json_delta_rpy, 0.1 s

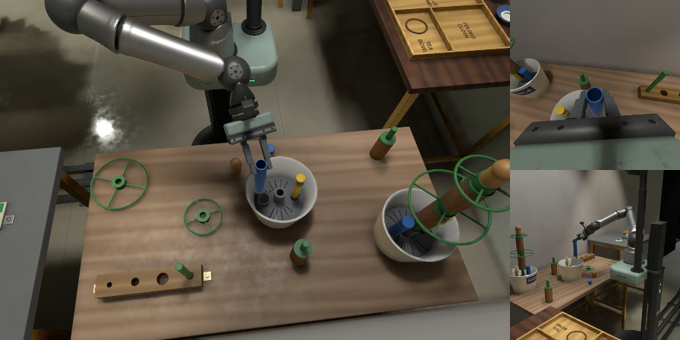R 548 105 312, 77 21 -60, 26 -97 0, 29. Camera 891 48 980, -45 6 -89, 10 99 1

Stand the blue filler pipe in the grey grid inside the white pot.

{"arm": {"position": {"x": -2.3, "y": 3.9, "z": -6.3}, "rotation": {"roll": 0.0, "pitch": 0.0, "yaw": 0.4}, "grip": 0.17}}
